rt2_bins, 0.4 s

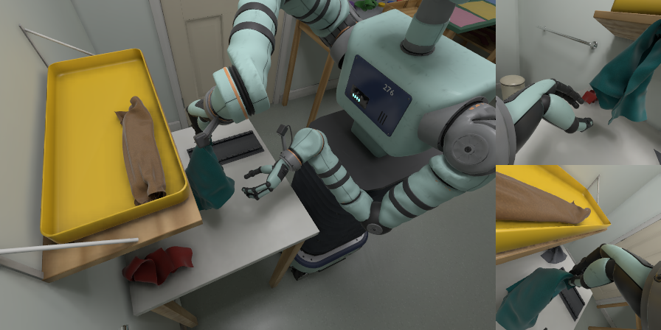R 542 -32 317, 2 -5 -100, 32 -95 5, 0, tips 10 31 106, 18 42 105, 3 45 106. L 454 13 142, 78 -41 -47, -47 -88 0, 30, tips 13 -18 104, 18 -60 105, 4 -61 105. Base. Camera 614 335 709, -26 -53 -80, -91 41 3

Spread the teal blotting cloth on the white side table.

0 128 128 128 128 128 128 255 128 128 128 128 128 128 128 128 128 128 128 128 128 128 128 161 128 128 128 128 128 128 128 128 128 128 128 128
